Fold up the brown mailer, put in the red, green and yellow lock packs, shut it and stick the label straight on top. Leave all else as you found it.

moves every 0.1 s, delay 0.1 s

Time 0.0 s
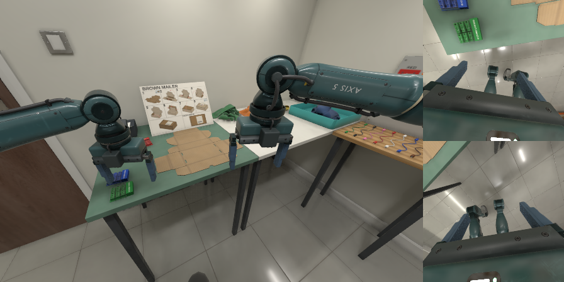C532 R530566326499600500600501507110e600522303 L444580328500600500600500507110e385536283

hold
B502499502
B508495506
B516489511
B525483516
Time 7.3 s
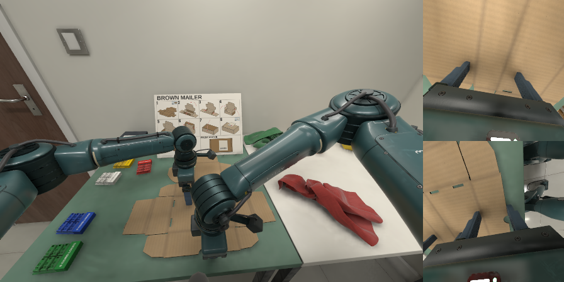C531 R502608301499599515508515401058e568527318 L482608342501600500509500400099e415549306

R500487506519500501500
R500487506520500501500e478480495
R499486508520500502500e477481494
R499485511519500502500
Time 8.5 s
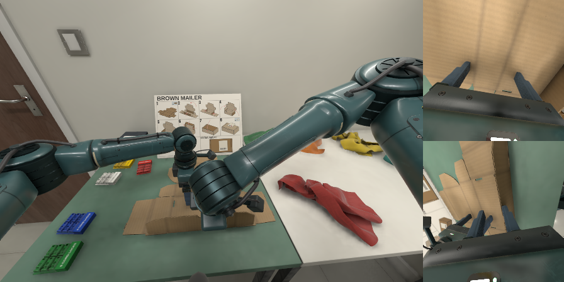C531 R500594317496590543507543410038e568516314 L482608342500600500509500400098e415549307

R499521518
R499517515
R499517509e495506503
R500520507
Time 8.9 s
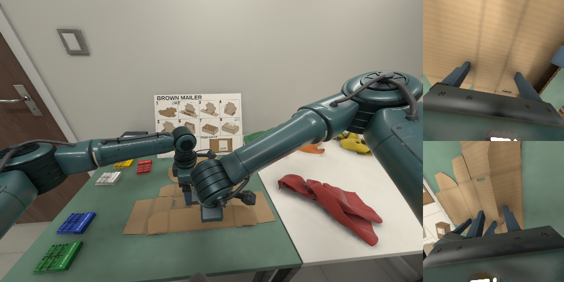C531 R500600322496591542508543410040e569520316 L482608342501600500509500400098e415549307

R500519506
hold
hold
hold
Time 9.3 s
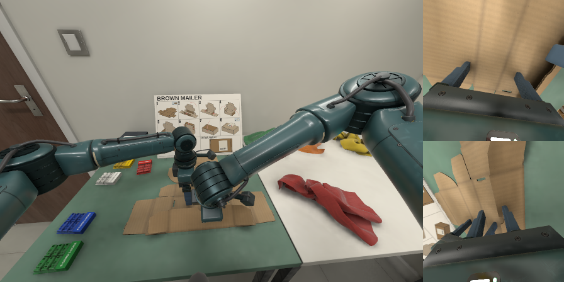C531 R500601323496590543508543410038e568521316 L482608342501600500509500400098e415549307

hold
hold
R500513502
hold
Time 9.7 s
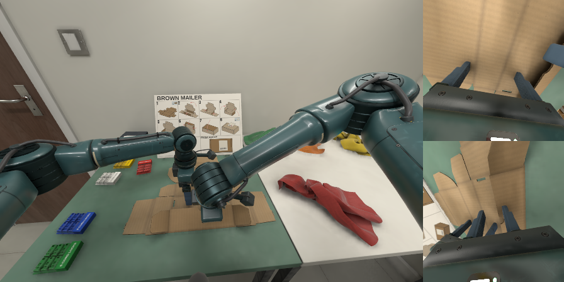C531 R500602324496590543508543410038e568521316 L482608342501600500509500400098e415549307

hold
hold
hold
hold
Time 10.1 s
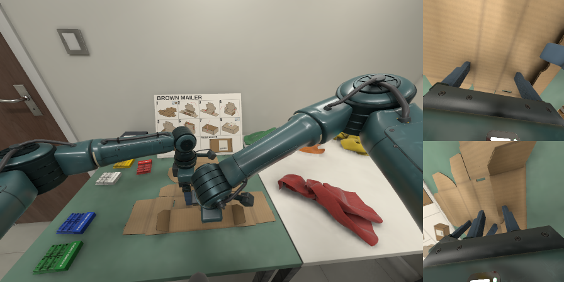C531 R500603324497590543508543410038e568521316 L482608342501600500509500400098e415549307

hold
hold
hold
hold
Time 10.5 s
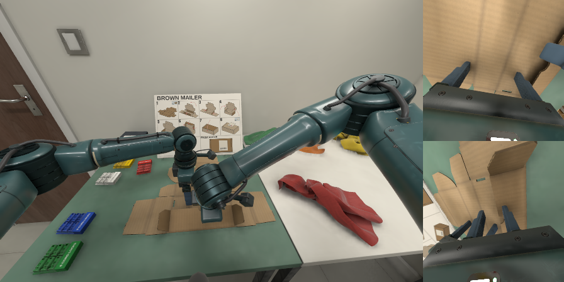C531 R500603324497590543508543410038e568521316 L482608342501600500509500400098e415549307

hold
hold
hold
hold
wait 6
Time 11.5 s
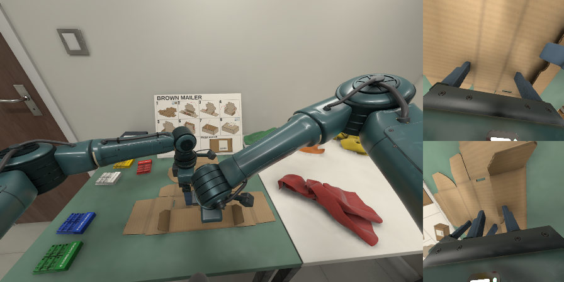C531 R500603324497590543507543410038e568521316 L482608342501600500509500400098e415549307

hold
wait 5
R501495494 L501516495
R501483488 L501514495
R502479481 L501513495
